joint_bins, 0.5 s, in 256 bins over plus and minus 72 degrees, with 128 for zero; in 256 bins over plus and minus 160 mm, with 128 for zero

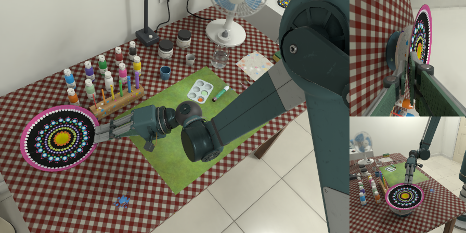R joints 61 50 162 65 72 9, 657 -582 115, 90 16 -41, 41 6 91, 5. Torso joints 180. Camera 436 -120 948, -1 -57 -82, -99 -11 9

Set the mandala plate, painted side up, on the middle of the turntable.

125 129 128 128 124 130 0 128
